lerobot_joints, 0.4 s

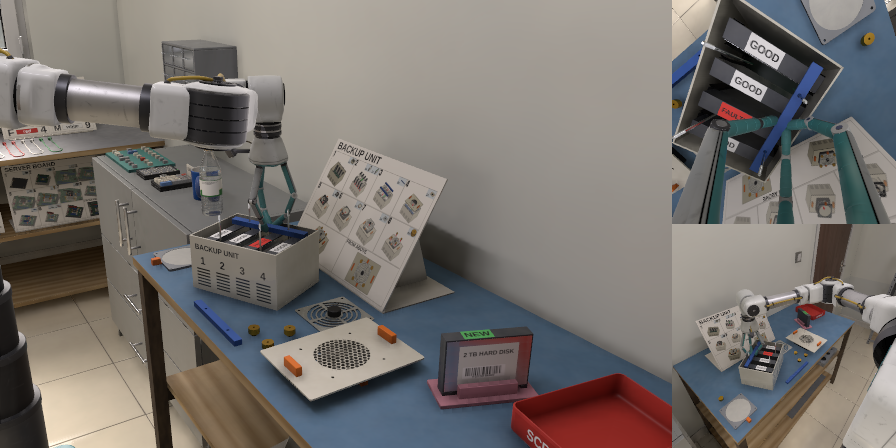R joints 83 35 -91 101 83 -86 39, 589 -113 945, 0 0 -100, 88 47 0, 11, tips 0 -17 199, 6 7 197, -6 7 197. Torso joints 420. Base. Camera -35 -1371 1463, 50 79 -35, 85 -53 1
{"j1.pos": 83.2, "j2.pos": 34.9, "j3.pos": -90.8, "j4.pos": 101.1, "j5.pos": 83.0, "j6.pos": -86.2, "j7.pos": 38.7, "grip.pos": 6, "thumb_x.pos": 0.0, "thumb_y.pos": -16.7, "thumb_z.pos": 198.7, "index_x.pos": 5.9, "index_y.pos": 7.4, "index_z.pos": 196.6, "middle_x.pos": -5.6, "middle_y.pos": 7.4, "middle_z.pos": 196.6, "t1.pos": 420.5, "forward.pos": 0.0, "left.pos": 0.0, "turn_left.pos": 0.0}

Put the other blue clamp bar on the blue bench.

{"j1.pos": 85.1, "j2.pos": 35.1, "j3.pos": -89.4, "j4.pos": 101.8, "j5.pos": 84.9, "j6.pos": -88.4, "j7.pos": 38.9, "grip.pos": 0, "thumb_x.pos": 0.0, "thumb_y.pos": -6.0, "thumb_z.pos": 195.2, "index_x.pos": 1.4, "index_y.pos": 0.4, "index_z.pos": 194.6, "middle_x.pos": -1.0, "middle_y.pos": 0.3, "middle_z.pos": 194.0, "t1.pos": 420.5, "forward.pos": 0.0, "left.pos": 0.0, "turn_left.pos": 0.0}
